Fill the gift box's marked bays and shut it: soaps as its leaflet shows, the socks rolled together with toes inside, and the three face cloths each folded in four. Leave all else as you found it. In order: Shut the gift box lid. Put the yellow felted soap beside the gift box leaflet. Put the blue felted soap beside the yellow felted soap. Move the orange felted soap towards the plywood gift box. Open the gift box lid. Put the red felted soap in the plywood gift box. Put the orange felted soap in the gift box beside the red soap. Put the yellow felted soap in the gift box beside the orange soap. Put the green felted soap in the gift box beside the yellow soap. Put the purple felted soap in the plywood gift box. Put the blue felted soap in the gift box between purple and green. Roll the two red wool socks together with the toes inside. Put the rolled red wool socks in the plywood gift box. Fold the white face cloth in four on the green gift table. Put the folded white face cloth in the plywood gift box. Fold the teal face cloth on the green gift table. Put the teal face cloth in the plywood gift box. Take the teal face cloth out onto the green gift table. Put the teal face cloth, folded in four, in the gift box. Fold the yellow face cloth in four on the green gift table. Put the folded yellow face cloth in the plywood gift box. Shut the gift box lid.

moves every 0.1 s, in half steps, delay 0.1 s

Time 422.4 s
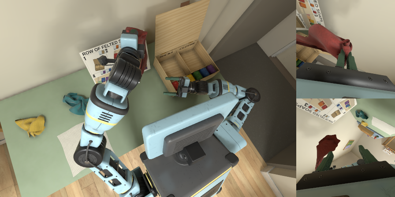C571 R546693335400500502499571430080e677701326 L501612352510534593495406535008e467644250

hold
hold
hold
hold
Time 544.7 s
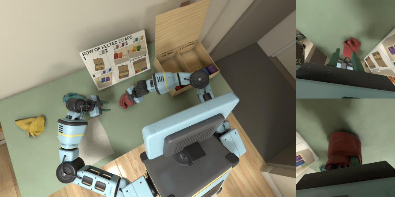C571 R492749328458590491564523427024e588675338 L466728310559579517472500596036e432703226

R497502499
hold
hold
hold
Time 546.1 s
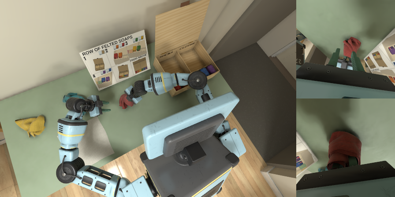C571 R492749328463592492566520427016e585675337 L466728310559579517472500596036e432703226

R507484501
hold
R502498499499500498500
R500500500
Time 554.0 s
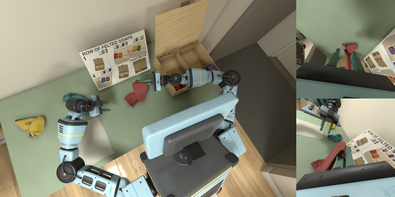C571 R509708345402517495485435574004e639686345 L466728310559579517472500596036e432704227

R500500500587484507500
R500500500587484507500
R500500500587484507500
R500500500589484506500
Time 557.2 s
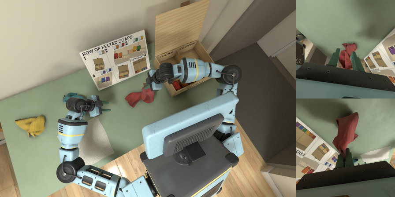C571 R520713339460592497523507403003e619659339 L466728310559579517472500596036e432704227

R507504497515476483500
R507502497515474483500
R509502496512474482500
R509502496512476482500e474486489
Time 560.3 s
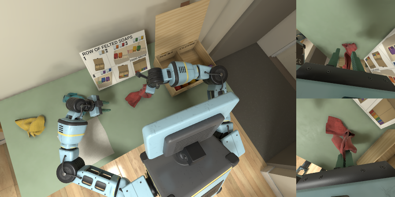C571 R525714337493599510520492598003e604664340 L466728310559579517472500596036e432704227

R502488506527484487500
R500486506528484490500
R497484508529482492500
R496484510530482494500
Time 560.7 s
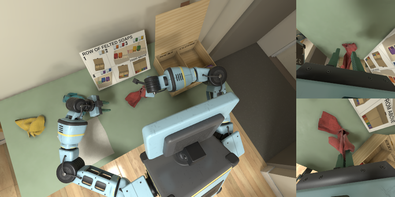C571 R525711337501595532503468595003e600659336 L466728310559579517472500596036e432704227

R492484512530484500500
R488484514528484505500
R487486514526484511500
R487486514524482516500
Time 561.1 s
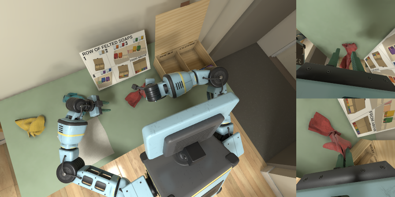C571 R523708340497585552491448585003e599654333 L466728310559579517472500596036e432704227

R488484512519480520500e532490504
R486484508514478522500
R485480506512478523500
R485478506513480525500
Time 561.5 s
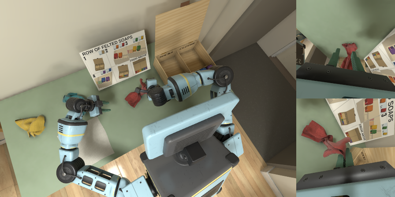C571 R521705342480575562488435575003e605653334 L466728310559579517472500596036e432704227

R485474506511480526500
R484470509509480527500
R482466514510482528500
R482466519510482528500
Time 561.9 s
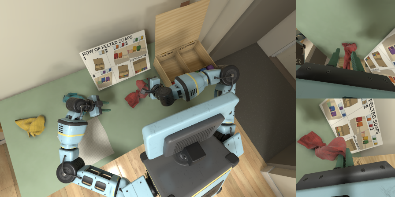C571 R517698344454562564490425566003e614655337 L466728310559579517472500596036e432704227

R482468519509480527500
R484470518509480527500
R486472513506478526500
R487476505506476524500
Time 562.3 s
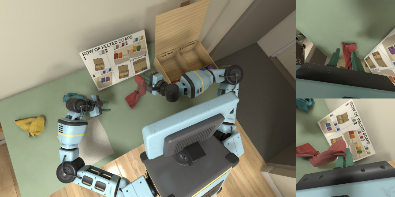C571 R513691348434545560498419559003e623660340 L466728310559579517472500596036e432704227

R489480500506474524500
R491482493505472522500
R489486485503470518500
R488488477501470517500
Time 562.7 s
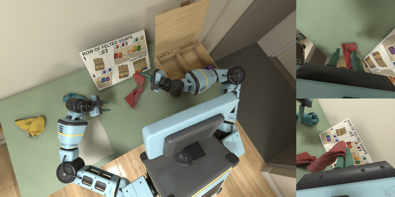C571 R511686349418532548501417555003e632668342 L466728310559579517472500596036e432704227

R488486472499470518500
R489482474496470517500
R492478482494472518500
R494472490496472521500
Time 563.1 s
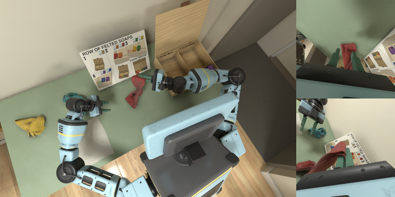C571 R508683343405519525498417555003e636674343 L466728310559579517472500596036e432704227

R496470500494474522500
R499464509494476522500
R502462514493476525500
R503464518493478525500
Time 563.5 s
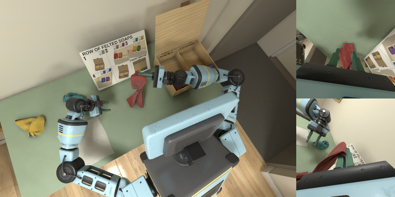C571 R508676343400503505501419558003e639680344 L466728310559579517472500596036e432704227

R503478512495486515500
R502492504
hold
hold
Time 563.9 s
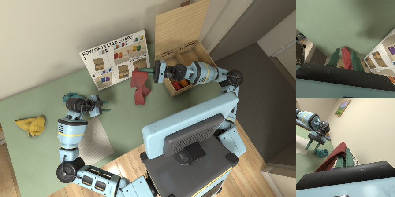C571 R508671345400492495503421561003e640683344 L466728310559579517472500596036e432704227

hold
hold
hold
hold
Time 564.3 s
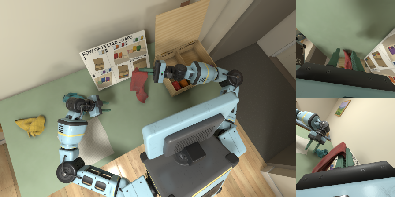C571 R508671345400492495503421561003e640683344 L466728310559579517472500596036e432704227

hold
hold
hold
hold
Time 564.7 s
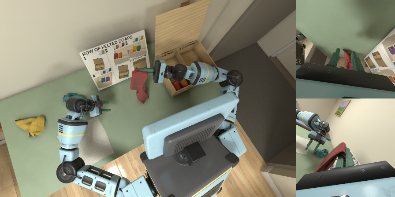C571 R508671345400492495503421561003e640683344 L466728310559579517472500596036e432704227

hold
hold
hold
hold
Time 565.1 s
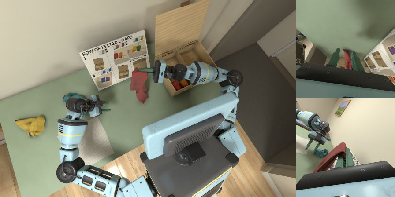C571 R508671345400492495503421561003e640683344 L466728310559579517472500596036e432704227

hold
hold
hold
hold
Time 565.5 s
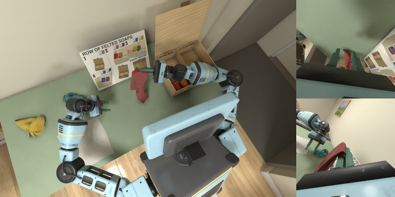C571 R508671345400492495503421561003e640683344 L466728310559579517472500596036e432704227

hold
hold
hold
R497510497485500495500
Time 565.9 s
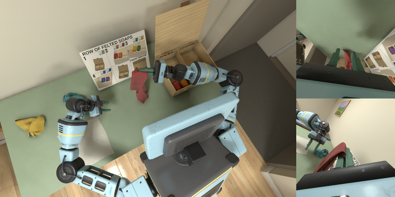C571 R508671345400492495503421561003e640683344 L466728310559579517472500596036e432704227

R494520496473498492500
R495522493469498489500
R495520493468498490500
R495520493468500490500
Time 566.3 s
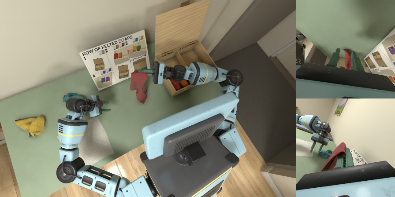C571 R507674344400496495499432573003e639681344 L466728310559579517472500596036e432704227

R496522495468500490500
R498522494469500489500
R498522496469500489500
R498520496468502490500
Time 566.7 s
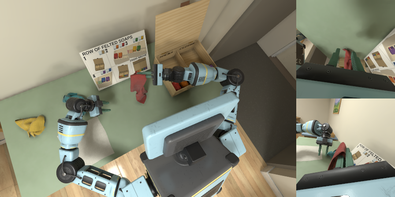C571 R507679343400502494494452588003e639678344 L466728310559579517472500596036e432704227

R499520498468502490500
R499522498469502489500
R499520498469504489500
R501522497469504489500
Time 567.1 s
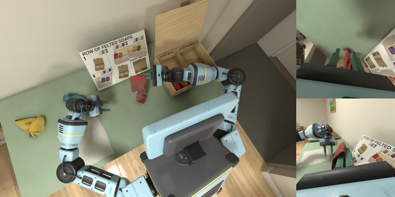C571 R506683343400508494492473596003e638675343 L466728310559579517472500596036e432704227

R502522499469504489500
R503520501468506490500
R503520501468506492500
R505522502470506491500
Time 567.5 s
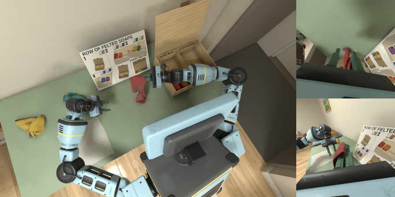C571 R506688342401515495495501600003e637672343 L466728310559579517472500596036e432704227

R505520502469508489500
R505520502469508489500
R503518503468508492500
R503512503456512493500
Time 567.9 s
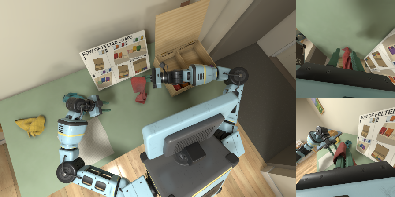C571 R507693343402521496501524597003e637669342 L466728310559579517472500596036e432704227

R501506502443514494500
R500500500440514497500e502512504
R499498498438516498500e506536510
R500502500438516496500e507546512
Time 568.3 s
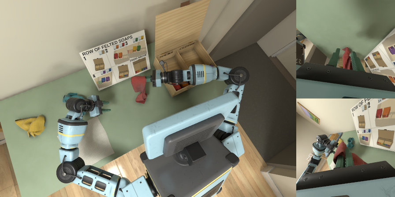C571 R508694343403523496510555583003e637669342 L466728310559579517472500596036e432704227

R500500500438514496500
R500500500438514498500e500526506
R500500500438516498500
R500500500438516498500
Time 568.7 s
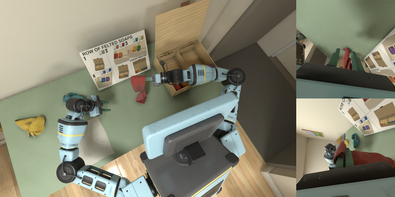C571 R508694343403523496519587546003e638677344 L466728310559579517472500596036e432704227

R500500500438514496500
R500498500436514497500
R500500500436516497500
R499500498438516498500
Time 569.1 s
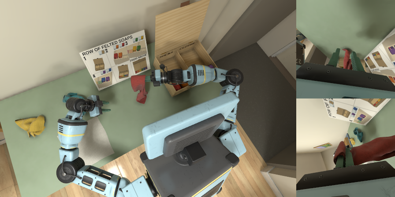C571 R508694343403523496523597498003e638680344 L466728310559579517472500596036e432704227

R500500500438516498500
R500500500438514496500e503508501
R500500500438514496500
R500500500438516496500
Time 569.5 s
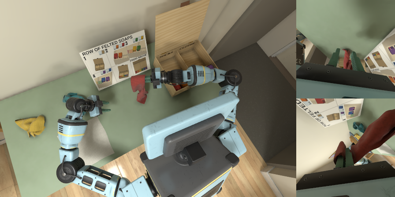C571 R508694343403522496521581445003e639683345 L466728310559579517472500596036e432704227

R500500500442514496500
R500500500464508498500
R500500500487504501500
hold
